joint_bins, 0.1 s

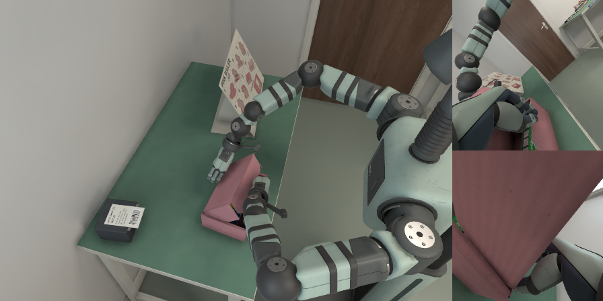R joints 95 27 61 79 23 -13 -115, 590 -69 849, 26 -3 -97, 17 99 1, 49, tips 12 11 105, 17 72 105, 3 73 105, -11 76 102. L joints 92 36 62 108 10 -10 -99, 413 -24 873, -6 -33 -94, -13 94 -32, 0, tips 12 -35 104, 18 -43 106, 3 -41 105, -10 -42 102. Torso joints 724. Base. Camera 364 620 1830, 18 -62 -76, -96 -28 0

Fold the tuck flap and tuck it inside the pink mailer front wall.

128 128 128 128 128 128 128 170 128 127 128 128 129 128 128 128 128 128 128 128 127 128 128 127 128 128 128 0 128 128 128 128 128 128 128 128 128 128 128 128 128 128 128 128
